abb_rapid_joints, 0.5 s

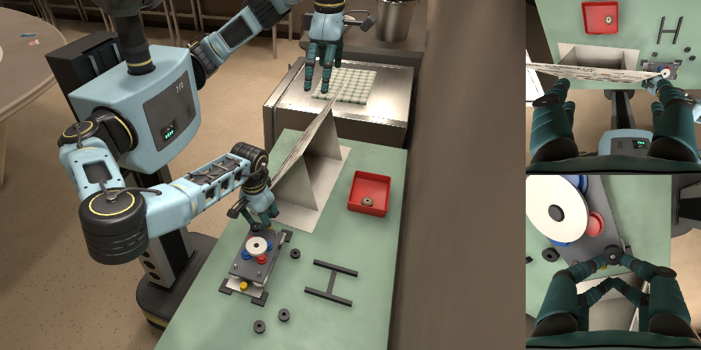R joints 98 42 -107 120 89 -71 -84, 394 -92 61, 3 10 -99, -95 31 0, 16, tips 17 -16 130, 19 16 130, -19 5 127, -19 -5 128. L joints 126 14 -91 57 -63 115 -41, 492 91 401, 0 0 -100, 0 -100 0, 112, tips 19 66 131, 19 -66 131, -19 -66 131, -19 66 131. Torso joints 654. Base. Camera 640 -610 729, -30 68 -67, 93 37 -5
T_ROB_R: MoveAbsJ [98.4,42.2,-106.5,120.4,89.2,-71.2,-84.3], vmax, fine, tool0;
T_ROB_R: g_MoveTo 16.3;
T_ROB_R: Set_thumb [17.2,-16.3,130.0];
T_ROB_R: Set_index [18.6,16.2,129.7];
T_ROB_R: Set_middle [-18.6,4.9,127.3];
T_ROB_R: Set_ring [-18.6,-4.8,127.9];
T_ROB_L: MoveAbsJ [126.3,13.9,-91.0,56.7,-63.1,115.0,-41.4], vmax, fine, tool0;
T_ROB_L: g_MoveTo 111.7;
T_ROB_L: Set_thumb [18.6,66.1,131.0];
T_ROB_L: Set_index [18.6,-66.1,131.0];
T_ROB_L: Set_middle [-18.6,-66.1,131.0];
T_ROB_L: Set_ring [-18.6,66.1,131.0];
Set_torso [654.3];
Set_base [0.0,0.0,0.0];

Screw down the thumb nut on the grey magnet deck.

T_ROB_R: MoveAbsJ [97.8,42.8,-105.7,120.5,90.2,-71.8,-94.5], vmax, fine, tool0;
T_ROB_R: g_MoveTo 1.3;
T_ROB_R: Set_thumb [18.5,-3.6,124.9];
T_ROB_R: Set_index [18.1,-2.7,120.8];
T_ROB_R: Set_middle [-18.6,-9.1,118.8];
T_ROB_R: Set_ring [-18.6,10.2,119.0];
T_ROB_L: MoveAbsJ [126.4,13.8,-91.0,56.7,-63.1,115.0,-41.3], vmax, fine, tool0;
Set_base [0.0,-0.1,0.0];
